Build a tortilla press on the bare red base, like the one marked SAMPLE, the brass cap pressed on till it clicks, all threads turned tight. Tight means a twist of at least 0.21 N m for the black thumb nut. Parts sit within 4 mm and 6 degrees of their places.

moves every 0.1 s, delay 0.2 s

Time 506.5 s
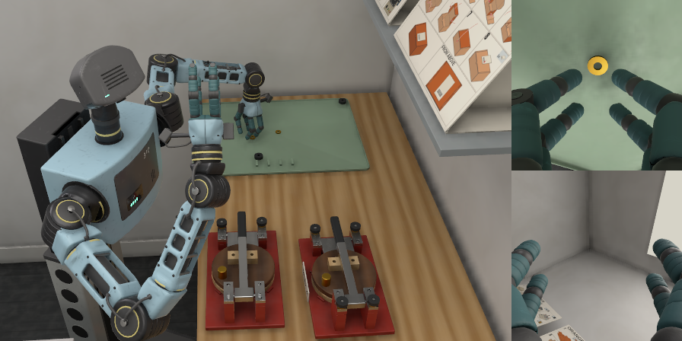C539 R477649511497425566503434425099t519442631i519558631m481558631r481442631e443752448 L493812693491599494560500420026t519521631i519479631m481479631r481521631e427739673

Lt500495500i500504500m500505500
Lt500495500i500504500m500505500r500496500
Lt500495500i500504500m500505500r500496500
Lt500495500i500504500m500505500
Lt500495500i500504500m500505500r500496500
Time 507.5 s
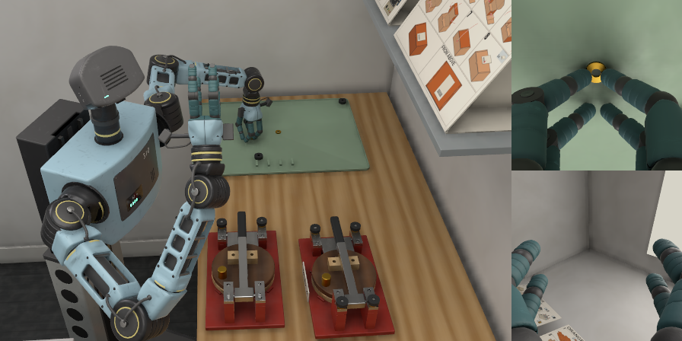C539 R477649510497425565503434425099t519442631i519558631m481558631r481442631e443752448 L493814693493600494560500420005t519510631i519489631m481493631r481511631e427739673

Li500499500r500495500
Lt500496498i500504498m500504498r500497498
Lt500492497i500508496m500509495r500492496
Lt500489496i500513495m500514493r500488494
L498503501500500501500i500514494r500488494
hold
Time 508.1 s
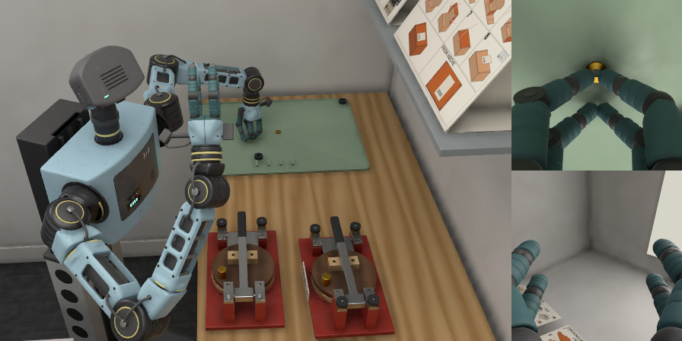C539 R477649510497424565503434425099t519442631i519558631m481558631r481442631e443752448 L493814693492600494560500420002t518508631i519490631m481496631r481507631e427739673

L498503501
hold
L499500500
L499495498500501501500
L501488487500504501500
L505479471500509500500
L508471454500513499500
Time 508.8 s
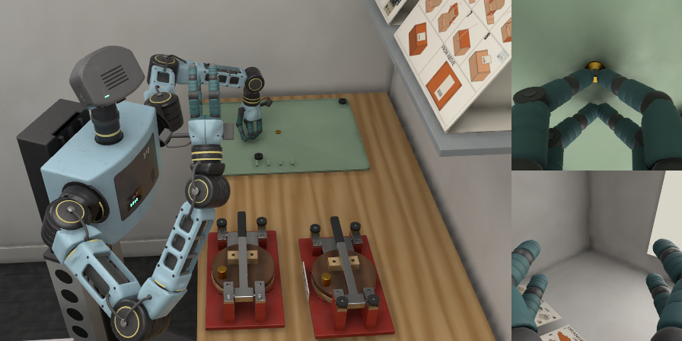C539 R477649511497425566503434425099t519442631i519558631m481558631r481442631e443752448 L494813692492599495559501419002t519507631i519489631m481496631r481507631e427739673

L510466443500516499500e499497500
L511464437499518499500e502498501
L511463435499519499500e510501501
L510464434499520499500
L509463433499520499500
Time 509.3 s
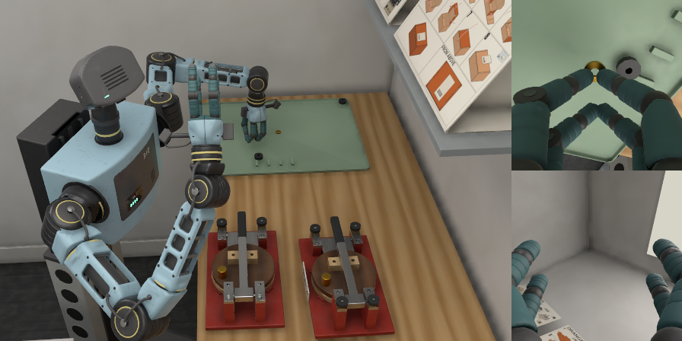C539 R477649511497425566503434425099t519442631i519558631m481558631r481442631e443753448 L499799668492600497538500408002t519507631i519489631m481496631r481507631e427737674

L508464432499520499500
L508463432500519499500
L508463432500519499500e545497499
L508464432499519500500e552497496
L507467431499519500500
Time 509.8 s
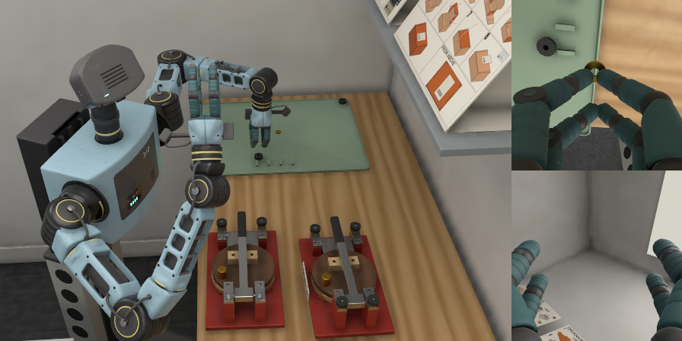C539 R477649511497425566503434425099t519442631i519558631m481558631r481442631e443752448 L503783639494600500509501400002t519507631i519489631m481496631r481507631e439735674

L507472429499520500500
L505480426500520500500
L504488424500521500500
L503494422500521500500
L502498422499521500500
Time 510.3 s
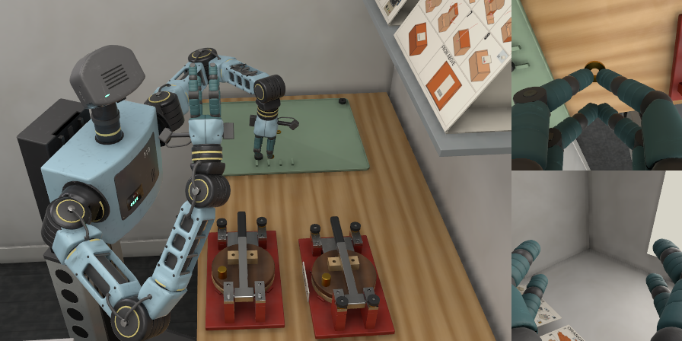C539 R477649511497425566503434425099t519442631i519558631m481558631r481442631e443752448 L507772608494600503479501402002t519507631i519489631m481496631r481507631e467731668

L500499422499521500500e559485449
L498499422499521500500
L497499422499521499500
L496500422499521500500
L495500422499521500500
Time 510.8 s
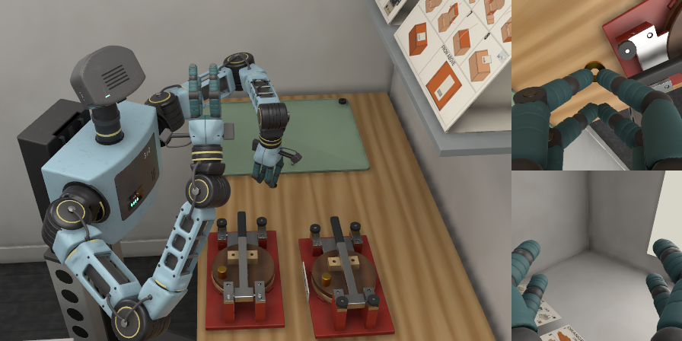C539 R477649511497424565503434425099t519442631i519558631m481558631r481442631e443752448 L509772574495600505449502414002t519507631i519489631m481496631r481507631e493725645

L494500423500521500500
L494499423500522500500e519494423
L493499423500522500500e511495422
L492499423499522500500e503496422
L491500423499522501500e495498421
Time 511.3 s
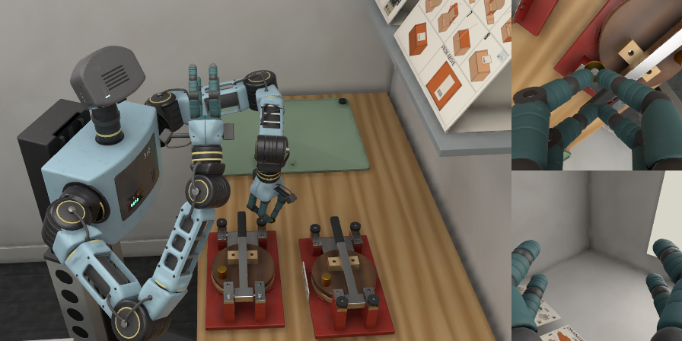C539 R477649511497424565503435425099t519442631i519558631m481558631r481442631e443752448 L507772541496600508424502435002t519507631i519489631m481496631r481507631e505722612

L490500423499522501500
L489500424500522501500
L489504434500519500500
L490511451499514500500
L494513471498509500500
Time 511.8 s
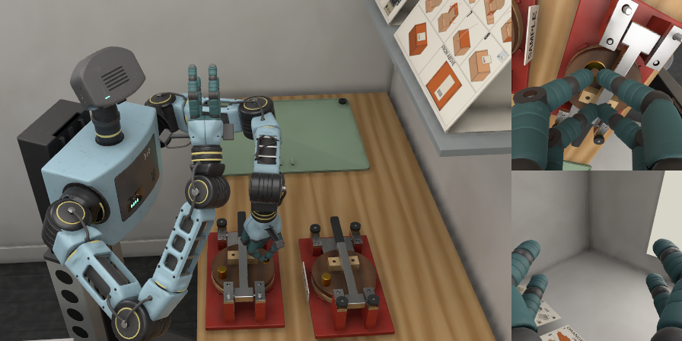C539 R477649510497424565503435424099t519442631i519558631m481558631r481442631e443752448 L504772507496599511407501462002t519507631i519489631m481496631r481507631e499722578

L497509488
hold
L500501501499500499500
hold
hold
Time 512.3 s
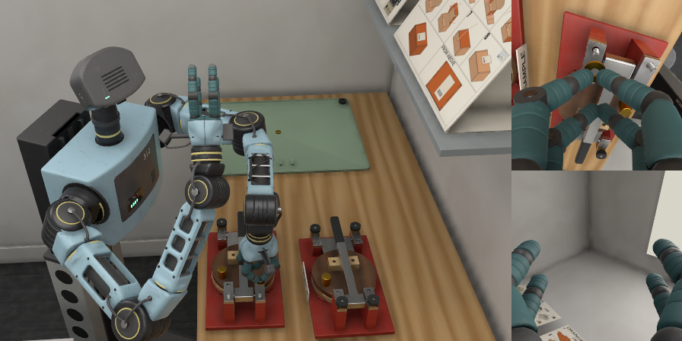C539 R477649511497425565503434425099t519442631i519558631m481558631r481442631e443752448 L502776500497599510405500470002t519507631i519489631m481496631r481507631e496724571

L498510501
L498520501500500500500
L498525502
L498522502
L499516501
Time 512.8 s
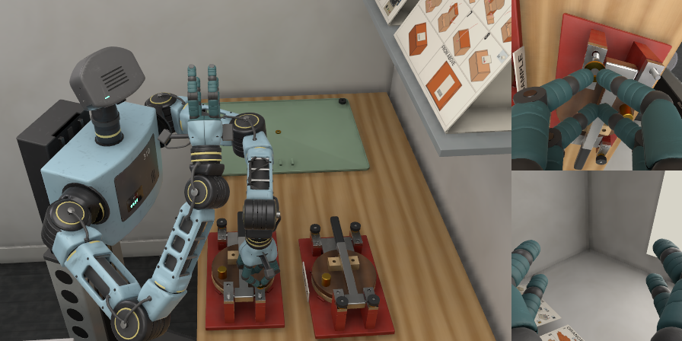C539 R477649510497424565503434425099t519442631i519558631m481558631r481442631e443752447 L502781500497599510405500469002t519507631i519489631m481496631r481507631e496727571

L499511501e499502497
Le499499498
L499502502
L499500502500500500500
hold
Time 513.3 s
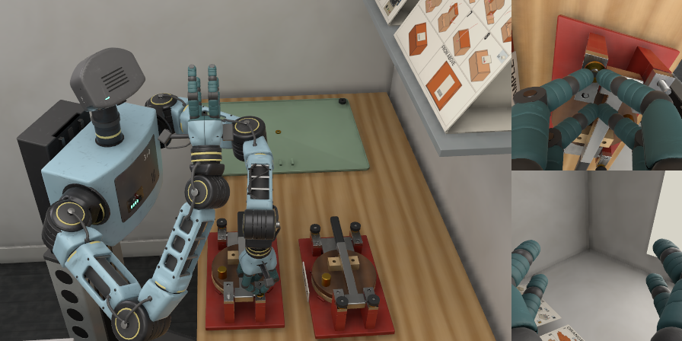C539 R477649510497424565503434425099t519442631i519558631m481558631r481442631e443753447 L502786500497599510405501469002t518507631i519489631m481496631r481507631e496728571

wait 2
Lt500496497i500509495m500506496r500494496
Lt500506499i500498498m500493499r500505499
Lt500512500i500491500m500485501r500512501
Lt500513501i500489501m500485501r500513501
hold
Lt500503500i500496500r500505500
